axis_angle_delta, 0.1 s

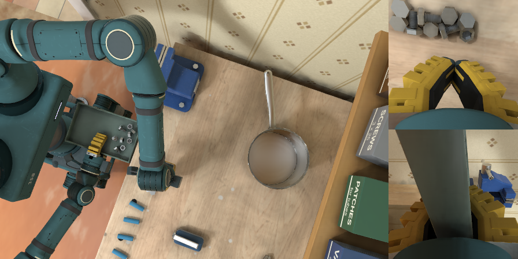R 300 58 842, 0 100 -8, -14 8 99, 3. L 551 18 928, 10 0 -99, -1 100 0, 0. Camera 618 101 1985, -3 7 -100, 94 34 -1

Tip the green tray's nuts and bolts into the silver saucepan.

right position: 0.0 0.0 0.1; rotation: 0.56 -0.82 0.07 0.2; gripper: 0.0
left position: 0.9 -0.1 -0.4; rotation: -0.19 -0.98 0.08 0.4; gripper: 0.0
